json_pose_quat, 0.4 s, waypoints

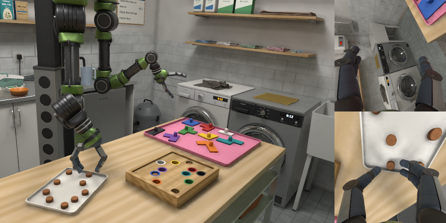R 307 -573 40, 0 0 -100, -99 -16 0, 42, tips 0 -30 145, 12 29 146, -12 29 147. L 519 271 194, 88 16 -44, -44 -8 -90, 126, tips 0 75 145, 12 -74 147, -12 -74 147. Base. Camera 685 -1443 548, -12 95 -29, 99 15 7
{"right": {"position": [0.307, -0.573, 0.040], "rotation": [0.002, -0.761, 0.649, 0.000], "gripper": 0.042, "thumb": [0.000, -0.030, 0.145], "index": [0.012, 0.029, 0.146], "middle": [-0.012, 0.029, 0.147]}, "left": {"position": [0.519, 0.271, 0.194], "rotation": [0.405, -0.652, 0.545, -0.339], "gripper": 0.126, "thumb": [0.000, 0.075, 0.145], "index": [0.012, -0.074, 0.147], "middle": [-0.012, -0.074, 0.147]}, "base": [0.000, 0.000, 0.000]}

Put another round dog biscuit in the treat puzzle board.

{"right": {"position": [0.307, -0.574, 0.020], "rotation": [-0.003, -0.761, 0.649, -0.003], "gripper": 0.017, "thumb": [0.000, -0.017, 0.145], "index": [0.012, 0.016, 0.146], "middle": [-0.012, 0.015, 0.147]}}
